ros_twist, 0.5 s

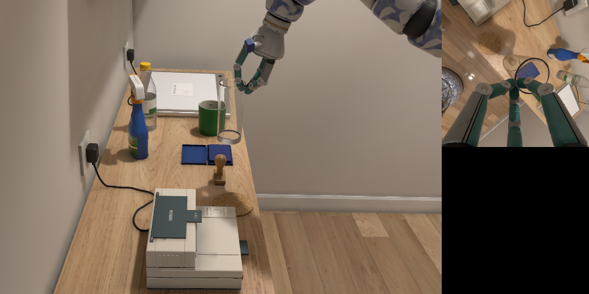R 519 -697 275, 20 -26 -95, -36 -92 18, 0, tips 0 -8 146, 9 5 147, -7 1 145. Camera 1360 -41 672, -67 -58 -47, -67 74 5

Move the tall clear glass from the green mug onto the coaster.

twist: {linear: {x: 0.084, y: 0.107, z: -0.144}, angular: {x: 0.01, y: 0.01, z: 0.20}}
gripper: {position: 0.001}
thumb: {thumb_x: 0.000, thumb_y: -0.002, thumb_z: 0.000}
index: {index_x: -0.003, index_y: 0.001, index_z: -0.002}
middle: {middle_x: 0.000, middle_y: 0.000, middle_z: 0.000}
